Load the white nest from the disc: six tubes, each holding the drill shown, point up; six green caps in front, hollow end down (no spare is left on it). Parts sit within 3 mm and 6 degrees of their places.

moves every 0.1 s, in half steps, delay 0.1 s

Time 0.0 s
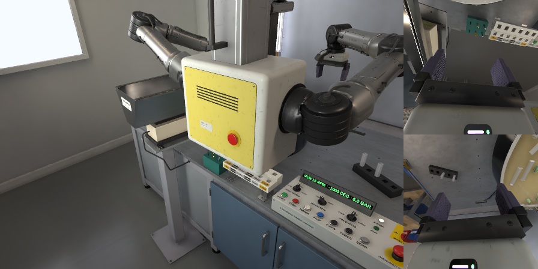C528 R635589527500600500434500575094e641548445 L510603560500600500566500425094e436527541

hold
R500496500 L500496500
R500488500e500488500 L500488500e500488500
R500476500e500476500 L500476500e500476500
R500464500e500464500 L501464502e500464500
R500456500e500458500 L500456500e499458498
R500448500e498452501 L500448500e499454496
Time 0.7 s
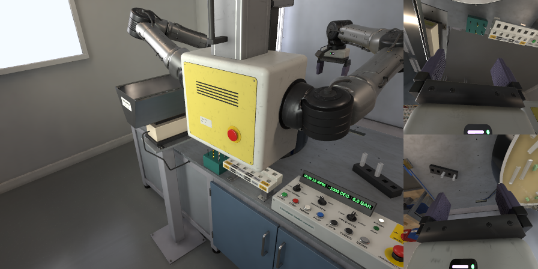C528 R635583526500600500434500575094e641541445 L510597560500600500566500425094e436521540

R500452500e498456501 L500452500e499456498
R500458500e500460500 L500458500e500460500
R500460500e500460500 L500460500e500460500
R500460500e500460500 L500460500e500460500
R500462500e500462500 L500462500e501460502
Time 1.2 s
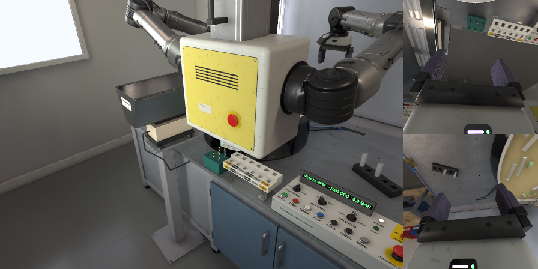C528 R635571526500600500434500575094e641530445 L510586560500600500566500425094e436510540

R500460500e500458500 L500460500e501458502
R500456500e500456500 L500456500e500456500
R500456500e500456500 L500456500e500456500
R500456500e500456500 L500456500e500456500
R500458500e500456500 L500458500e500458500
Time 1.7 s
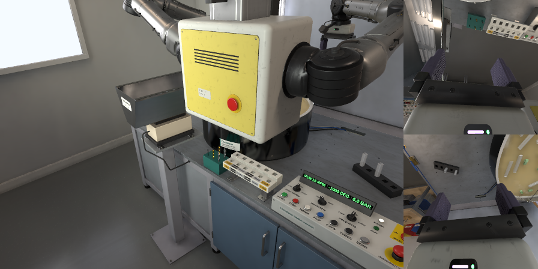C528 R635560527500600500434500575094e641519445 L510574560500600500566500425094e436498540

R500460500e500458500 L500460500e500460500
R500460500e500460500 L500460500e500460500
R500458500e500460500 L500460500e500460500
R500458500e500460500 L500460500e500460500
R500462500e500460500 L500460500e500460500
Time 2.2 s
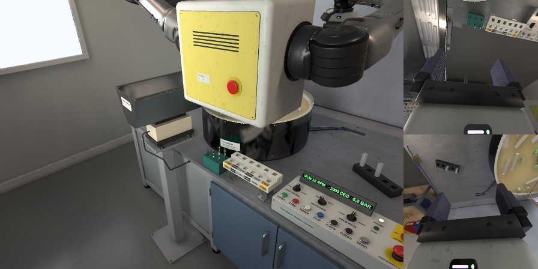C528 R635550527500600500434500575094e641508445 L510564560500600500566500425094e436488540

R500466500e502462499 L500466500e501462502
R500476500e502468499 L500476500e502466506
R500488500 L499488498
hold
L500500500
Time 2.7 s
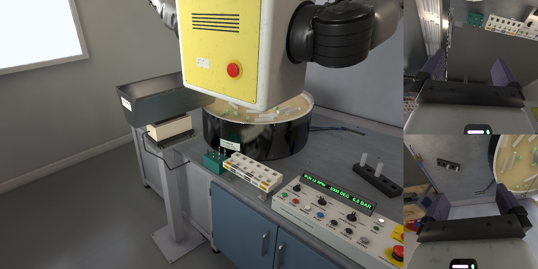C528 R635544527500600500434500575094e641502445 L510558560500600500566500425094e436482541

hold
hold
hold
B500500503
B500500508
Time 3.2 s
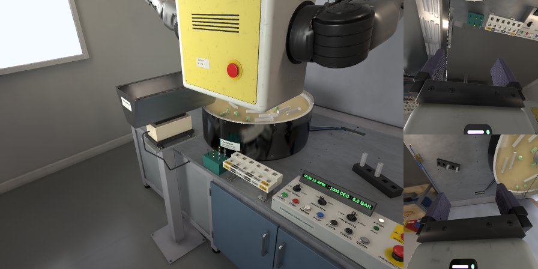C528 R635544527500600500434500575094e641502445 L509558560500600500566500425094e436482540

B501500515
B502500522
B502500529
B502500536
B502500542
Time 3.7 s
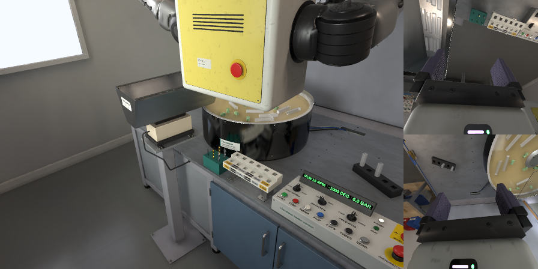C528 R626543537500600500428500569094e640502456 L498558559500600500572500431094e427482533

B503499548
B504499554
B504500560
B504500564
B505498569
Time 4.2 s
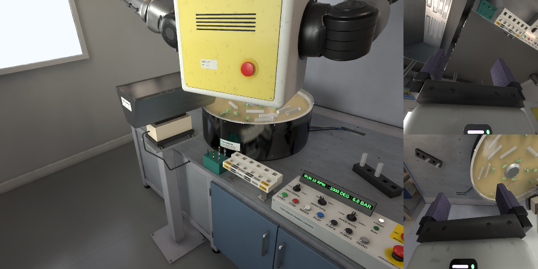C528 R604543556500600500416500554094e633502480 L474557553500600500584500447094e409482513

B505498573
B506498577
B506498581
B506497584
B506497586
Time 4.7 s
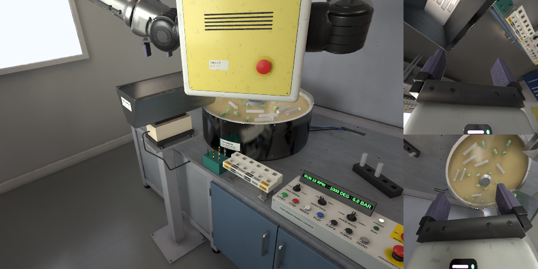C528 R568543575500600500404500528094e617502510 L444558536500600500596500472094e392482479

B506496588
B506495588
B505495589
B505495589
B505495589
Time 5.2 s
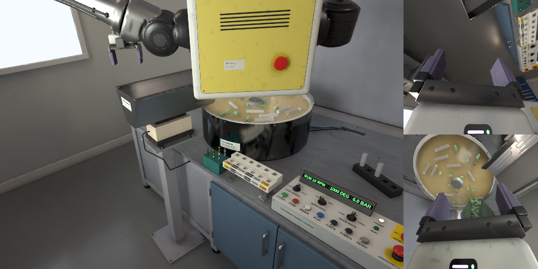C528 R523543583500600500400500496094e590502536 L418558506500600500600500504094e386482437

B505495587
B504494586
B503494584
B503495581
B502495577
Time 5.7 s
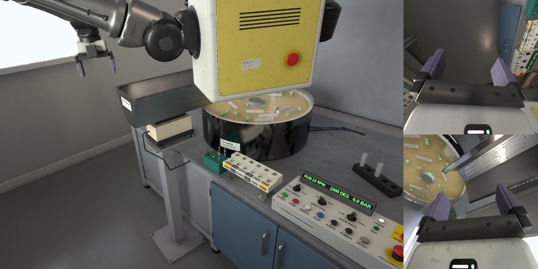C528 R480544576500600500406500466094e558502552 L403558471500600500594500534094e394482396

B502495574
R502502499 B502495570
B501496565
B500496559
B501496554
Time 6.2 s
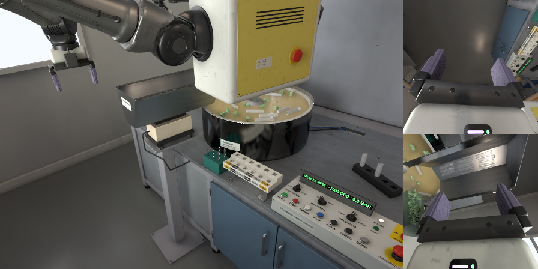C528 R449544560500600500417500444094e531502556 L400558440500600500583500556094e410482365

B501497548
B500498542
B500498536
B500498530
B500498523
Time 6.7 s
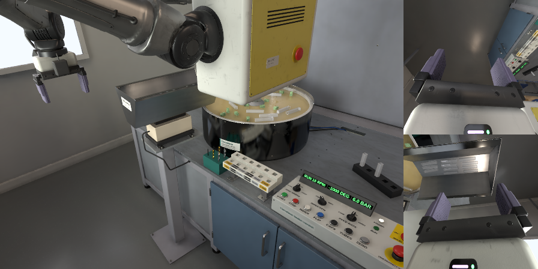C528 R433543548500600500426500433094e514502555 L402558422500600500574500567094e423482348

B500499515
B500500508
hold
hold
hold
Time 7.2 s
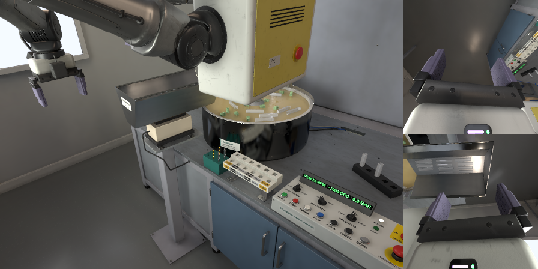C528 R430544545500600500428500431094e511502555 L402558418500600500572500569094e425482345

hold
hold
R521516494499492498460
R546536487497480497460
R576562481495468495460
R596576478494460493460
